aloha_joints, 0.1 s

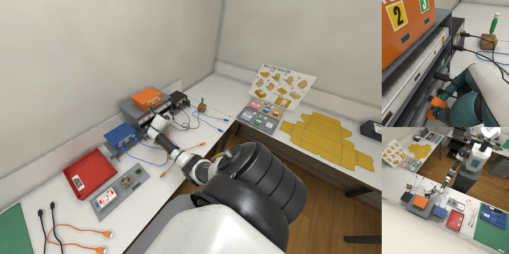R joints 22 10 70 -29 -59 105, 594 -407 119, 58 5 -81, 7 -100 -1, 5, tips 19 33 125, 16 60 125, 7 45 63, -10 43 56, -22 41 51. Torso joints 448. Base. Head -50 48. Camera 43 -64 748, 43 -51 -75, -77 -64 0
[0.390, 0.175, 1.221, -0.504, -1.034, 1.834, 0.05, 0.019, 0.033, 0.125, 0.016, 0.060, 0.125, 0.007, 0.045, 0.063, -0.010, 0.043, 0.056, -0.022, 0.041, 0.051, 0.448, 0.000, 0.000, 0.000, -0.871, 0.838]

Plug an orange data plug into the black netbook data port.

[0.391, 0.175, 1.220, -0.503, -1.034, 1.834, 0.00, 0.018, 0.045, 0.122, 0.017, 0.049, 0.122, 0.007, 0.045, 0.063, -0.010, 0.042, 0.056, -0.022, 0.041, 0.051, 0.448, 0.000, 0.000, 0.000, -0.868, 0.839]
